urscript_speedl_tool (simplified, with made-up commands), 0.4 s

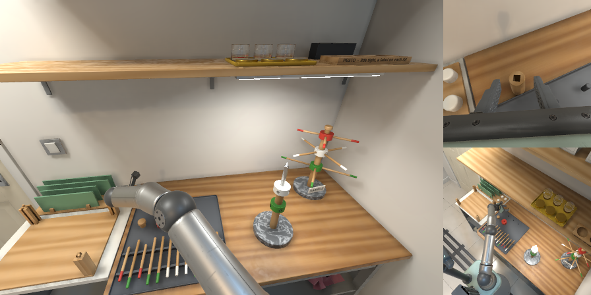R -358 644 654, 16 65 75, 98 0 -20, 51. Base. Head -9 30. Camera 725, 0 51 86, 100 0 0

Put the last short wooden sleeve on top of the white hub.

speedl(in_tool([-0.011, -0.001, 0.043, 0.00, 0.00, 0.00]), a=5)
rq_move(137)
set_base([0.000, 0.000, 0.000])
set_head([0.00, 0.00])
